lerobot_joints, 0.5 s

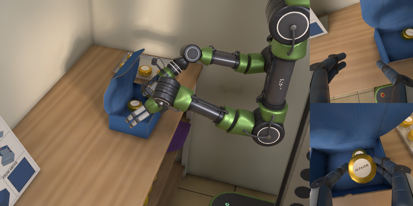R joints -21 -5 107 26 -54 96, 555 -44 116, 63 -7 -77, -11 -99 0, 56, tips 0 -36 145, 12 34 146, -12 38 147. L joints 11 -7 120 41 -98 56, 510 215 162, 61 -2 -79, -29 -93 -21, 71, tips 0 45 145, 12 -44 147, -12 -44 146. Torso joints 690. Base. Camera 118 1341 1094, 23 -78 -59, -95 -31 4
{"right_j1.pos": -20.7, "right_j2.pos": -5.2, "right_j3.pos": 107.1, "right_j4.pos": 25.7, "right_j5.pos": -54.0, "right_j6.pos": 95.9, "right_grip.pos": 44, "right_thumb_x.pos": 0.0, "right_thumb_y.pos": -36.4, "right_thumb_z.pos": 145.0, "right_index_x.pos": 11.5, "right_index_y.pos": 34.4, "right_index_z.pos": 146.4, "right_middle_x.pos": -11.5, "right_middle_y.pos": 38.2, "right_middle_z.pos": 146.5, "left_j1.pos": 11.4, "left_j2.pos": -7.4, "left_j3.pos": 120.4, "left_j4.pos": 41.4, "left_j5.pos": -98.5, "left_j6.pos": 56.1, "left_grip.pos": 56, "left_thumb_x.pos": 0.0, "left_thumb_y.pos": 44.6, "left_thumb_z.pos": 145.5, "left_index_x.pos": 11.5, "left_index_y.pos": -43.8, "left_index_z.pos": 146.7, "left_middle_x.pos": -11.5, "left_middle_y.pos": -43.8, "left_middle_z.pos": 146.4, "t1.pos": 690.0, "forward.pos": 0.0, "left.pos": 0.0, "turn_left.pos": 0.0}

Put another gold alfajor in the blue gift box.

{"right_j1.pos": -26.2, "right_j2.pos": 8.0, "right_j3.pos": 85.0, "right_j4.pos": 28.0, "right_j5.pos": -47.3, "right_j6.pos": 94.0, "right_grip.pos": 32, "right_thumb_x.pos": 0.0, "right_thumb_y.pos": -25.0, "right_thumb_z.pos": 143.2, "right_index_x.pos": 11.5, "right_index_y.pos": 27.3, "right_index_z.pos": 145.5, "right_middle_x.pos": -11.5, "right_middle_y.pos": 26.6, "right_middle_z.pos": 144.7, "left_j1.pos": 11.4, "left_j2.pos": -7.5, "left_j3.pos": 120.4, "left_j4.pos": 41.5, "left_j5.pos": -98.5, "left_j6.pos": 56.1, "left_grip.pos": 57, "left_thumb_x.pos": 0.0, "left_thumb_y.pos": 44.7, "left_thumb_z.pos": 145.2, "left_index_x.pos": 11.5, "left_index_y.pos": -44.1, "left_index_z.pos": 146.7, "left_middle_x.pos": -11.5, "left_middle_y.pos": -44.5, "left_middle_z.pos": 146.3, "t1.pos": 690.0, "forward.pos": 0.2, "left.pos": 0.0, "turn_left.pos": 0.0}
